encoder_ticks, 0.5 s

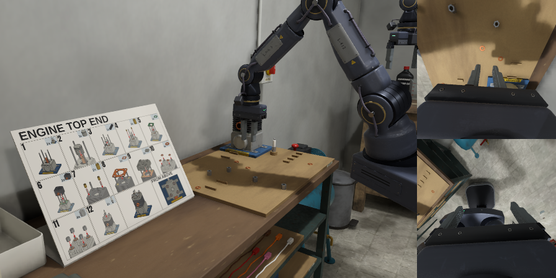R joints -14 5 20 99 -18 88 36, 340 -125 1210, 0 0 -100, 0 -100 0, 110. L joints 20 23 -22 99 -10 47 93, 377 473 966, 0 0 -100, 81 59 0, 27. Torso joints 576. Base. Camera -724 959 1298, 92 -28 -27, -29 -96 0
1889,2104,2272,3177,1841,3047,2462,110,2271,2309,1801,3179,1937,2579,3111,27,576,0,0,2048

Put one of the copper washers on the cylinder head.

1889,2104,2272,3178,1841,3047,2462,110,2343,2364,1803,3228,1964,2459,3046,27,576,0,0,2048
